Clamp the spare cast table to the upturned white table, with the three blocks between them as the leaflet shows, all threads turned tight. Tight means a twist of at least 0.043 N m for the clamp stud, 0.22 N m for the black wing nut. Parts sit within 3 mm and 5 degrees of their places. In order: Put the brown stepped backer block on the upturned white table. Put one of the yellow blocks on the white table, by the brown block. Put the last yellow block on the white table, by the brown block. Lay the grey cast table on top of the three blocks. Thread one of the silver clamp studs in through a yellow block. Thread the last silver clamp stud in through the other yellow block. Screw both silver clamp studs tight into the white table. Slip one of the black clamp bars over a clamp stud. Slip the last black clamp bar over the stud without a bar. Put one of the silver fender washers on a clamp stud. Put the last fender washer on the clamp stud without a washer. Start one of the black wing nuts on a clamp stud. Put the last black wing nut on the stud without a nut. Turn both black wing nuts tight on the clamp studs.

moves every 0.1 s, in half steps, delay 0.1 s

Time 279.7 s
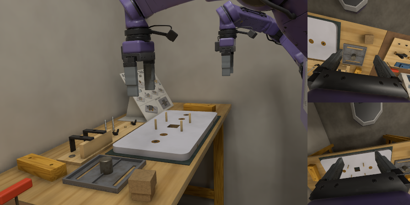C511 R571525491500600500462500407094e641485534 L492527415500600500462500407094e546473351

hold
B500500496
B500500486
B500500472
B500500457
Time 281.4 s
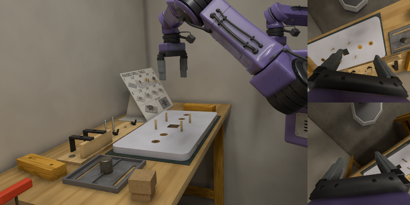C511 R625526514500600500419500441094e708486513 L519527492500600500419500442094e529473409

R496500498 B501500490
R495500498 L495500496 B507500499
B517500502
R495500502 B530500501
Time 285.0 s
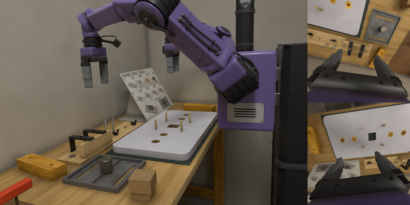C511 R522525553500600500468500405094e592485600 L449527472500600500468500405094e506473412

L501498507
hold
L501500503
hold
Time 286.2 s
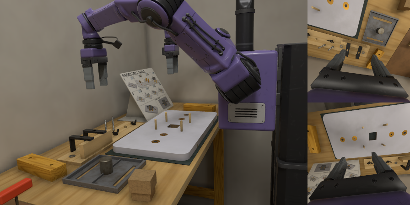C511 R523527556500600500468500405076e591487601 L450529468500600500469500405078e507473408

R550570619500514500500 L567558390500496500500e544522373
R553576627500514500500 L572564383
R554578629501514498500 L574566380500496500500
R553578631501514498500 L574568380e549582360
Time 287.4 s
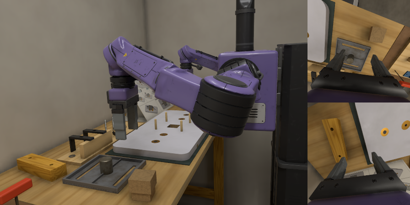C511 R546561612499600499449499414076e623537605 L481557417500600501472501404078e530525355

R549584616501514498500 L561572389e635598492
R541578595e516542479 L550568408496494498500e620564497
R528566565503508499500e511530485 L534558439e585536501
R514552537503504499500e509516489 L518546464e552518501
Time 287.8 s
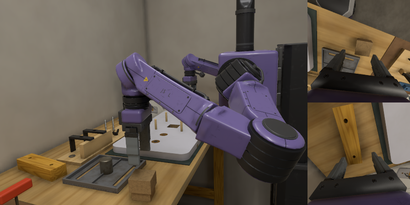C511 R553572628500600499444499417076e627544602 L489567403499600502474501403078e549545353

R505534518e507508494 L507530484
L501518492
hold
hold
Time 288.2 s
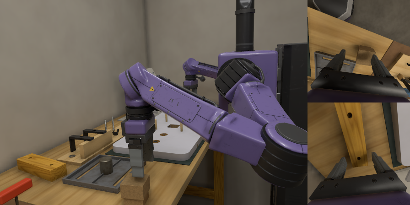C511 R554579632500600500442500418076e628546600 L491573398500600500475500403078e556547353

hold
hold
R503512499 L487502485
R504524500 L474504471500502500500
R504540500 L463506459e495490498
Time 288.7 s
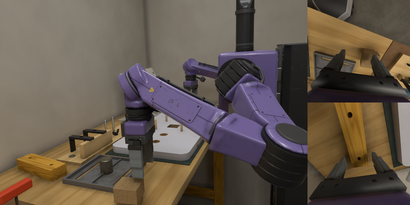C511 R554579632500600500442500418076e628547600 L491573398500600500475500403078e556547353

R502548501500502500500 L463510459
R500546500 L474524471
R502540501 L486538483
R500526500 L494548493
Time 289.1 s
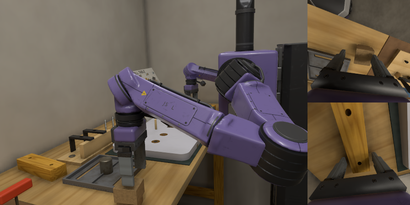C511 R555586632500600500442500419076e629549599 L485575392500600500474500403078e555546353

R500516500500500500460 L499550497
R500508500500500500460 L500546500
R496502498500500500460 L500546500
R495500496501500498490
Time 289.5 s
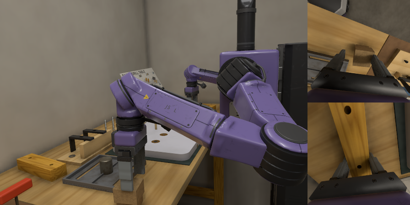C511 R556589633500600500442499419057e629551598 L485578391498600496474495403079e555548353

R494498495501500498490 L492506494501500498500
R492496494501500498490 L493506497503500499500
hold
hold
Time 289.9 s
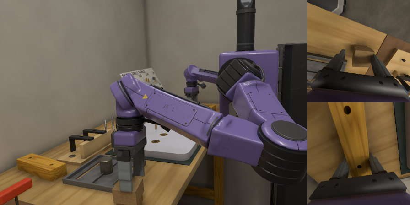C511 R555589632500600500442500419057e629551598 L484578390498600492475491404078e554546353

hold
hold
R498498499
hold
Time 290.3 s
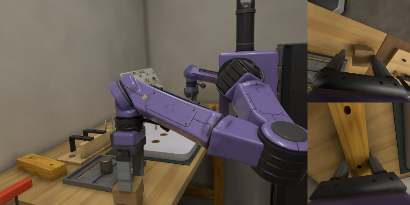C511 R555589632500600500442500419057e629551598 L484578391498600493475493404078e554546353

L497504501
L499498502508500497500
L497492501512500497500
L492482494515498496500
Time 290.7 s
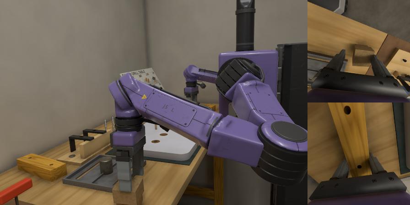C511 R555589632500600500442500419057e629551598 L484578391498600494475494403078e554546353

L488474488517496497500
L486474483512494499500
L488482484507492499500
L490490487
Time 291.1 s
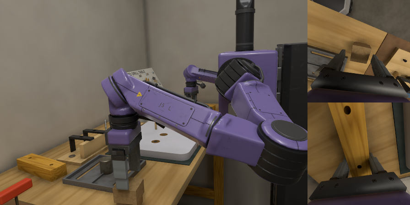C511 R555589632500600500442500419057e629551598 L482574389500600502477502403078e554546353

hold
hold
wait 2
L502508501497504501500
L502516501496508500500
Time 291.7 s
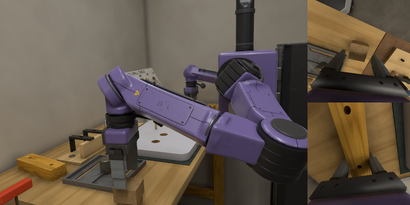C511 R555589632500600500442500419057e629551598 L481573388500600503479503402078e553545352

L504532502494510499500
L504546502496508500500e509528510
L502550501e510534513
L502544501
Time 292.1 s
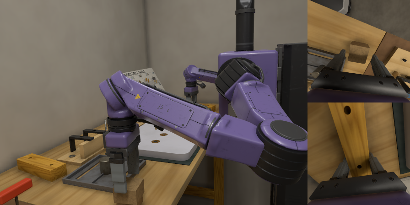C511 R555589632500600500442500419057e629551598 L482577388500600500475501403078e554546353

L500530500
L500518500
hold
hold
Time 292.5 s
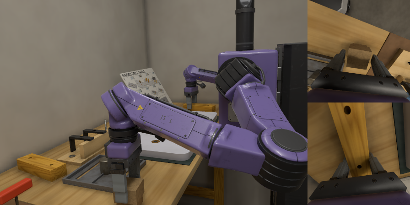C511 R555589632500600500442500419057e629551598 L482582388500600500474500403078e555550354

hold
L501502498500500500460
L500500500500500500460
L500500500500500500460
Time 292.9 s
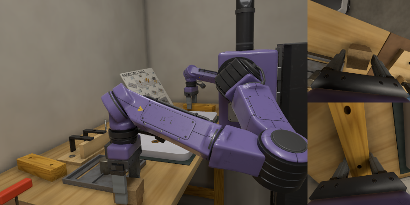C511 R555589632500600500442500419057e629551598 L482583388500600500474500403070e555551354

L500500500500500500490
L500500500500500500490
L500500500500500500490
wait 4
L501492498
L501480503
L505462518500502500500
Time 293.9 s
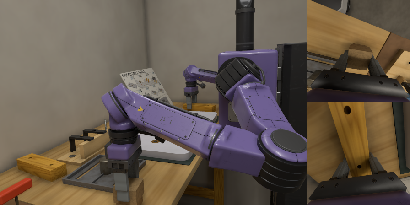C511 R555589632500600500442500419057e629551598 L482583388500600500474500403057e555551354

L511450540
L520446577
L529452612500504500500e450446489
L535464636e433444494
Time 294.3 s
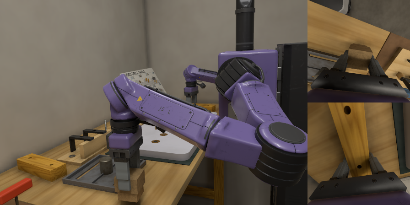C511 R555589632500600500442500419057e629551598 L483577393500600500473500404057e553546353

L539476649500504500500
L541486654501504498500
L542492657503504499500
L542494657503506499500
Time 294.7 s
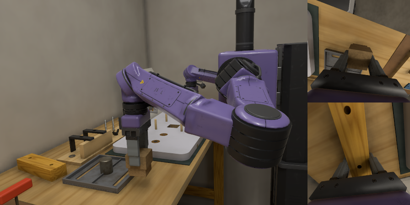C511 R555589632500600500442500419057e629551598 L487573411500600499472499404057e542536352

L539494658
L542494657502506501500
L542494657
L544494656502504501500e382368627
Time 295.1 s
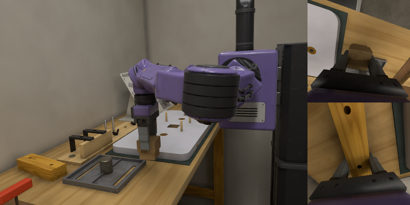C511 R555589632500600500442500419057e629551598 L494571434500600499469499405057e523516359

L543494657503504499500e392388644
L543494657503504499500e403408658
L543494659503506499500e419424667
L543494659e434440672
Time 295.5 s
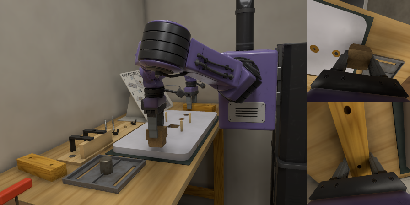C511 R555589632500600500442500419057e629551598 L501571460500600498467498405057e505497379

L544494660504506500500e450454675
L544494662e464466673
L544494662504504500500e478476672
L543494659503504499500e488488668
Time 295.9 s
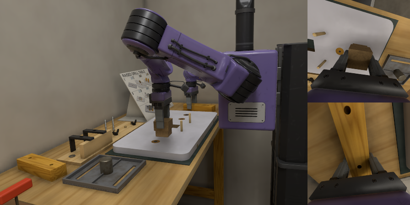C511 R555589632500600500442500419057e629551598 L507570484500600499465499406057e496488405

L543494659503504499500e502496663
L541496658502506501500e512506659
L540500656e522514652
L537508643e525522636
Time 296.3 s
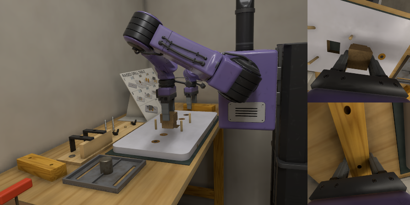C511 R555589632500600500442500419057e629551598 L514569507501600499463499407057e496487430

L531516621504504502500
L520524583
L510526546
L502520521
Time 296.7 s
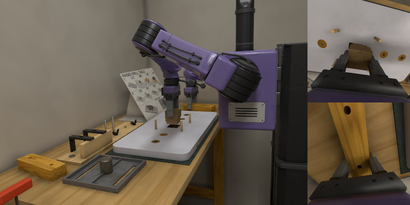C511 R555589633500600500442500419057e629551598 L519571527500600499461499408057e499490449

L498512505
hold
hold
hold
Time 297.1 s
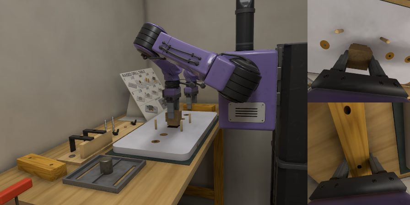C511 R555589632500600500442500419057e629551598 L519574529500600500461500408057e500492452

hold
L496500498
L494502499
L494508499
L496518500
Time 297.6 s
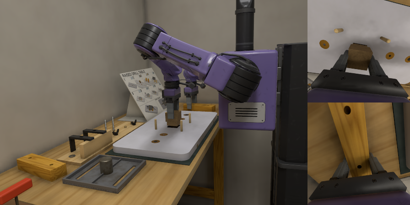C511 R555589632500600500442500419057e629551598 L519575529500600500461500408057e500492452

L498532499
L501542498e493524510
L501542498
L500544500
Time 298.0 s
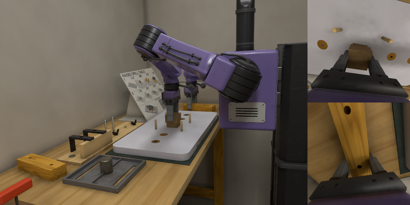C511 R555589632500600500442500419057e629551598 L519578529500600500461500408058e499493453

hold
L500508500
hold
hold
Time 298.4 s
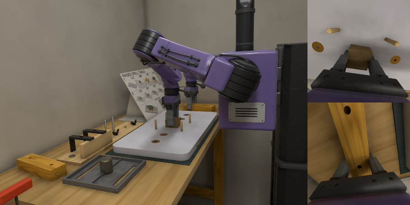C511 R555589632500600500442500419057e629551598 L519582529500600500461500408057e499496454

hold
L501502498500500500514
hold
hold
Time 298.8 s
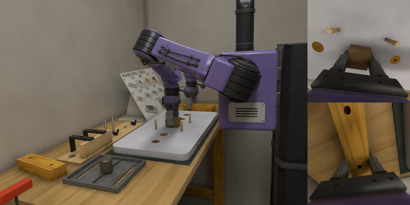C511 R555589632500600500442500419057e629551598 L519582529500600500461500408071e499496454

hold
L500496500
L500488500
R501494498 L498470499
R501486498 L495448496
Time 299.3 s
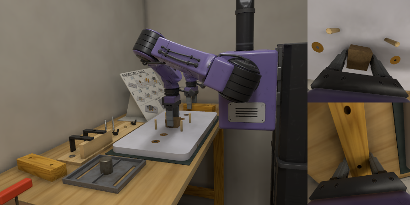C511 R555589632500600500442500419057e629551598 L519582529500600500461500408071e499496454

R496474489 L481426483e498468464
R486462472500498500500 L462410463e492462439
R473454442500496500500 L437410441500502500500e483468416
R457448411500492500500 L413426420500504500500e478476398
